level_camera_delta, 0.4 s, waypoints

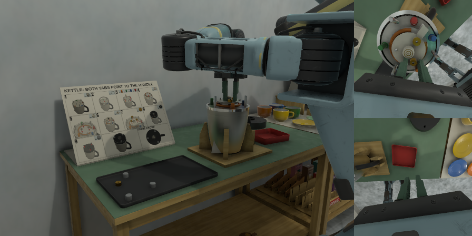R 468 98 1238, 1 100 -1, 71 0 71, 16. L 196 169 1018, 1 100 -1, 87 -2 -50, 26. Base. Camera 395, 0 23 97, 100 0 0

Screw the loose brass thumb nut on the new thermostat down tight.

R500500500 L500500500499411501505
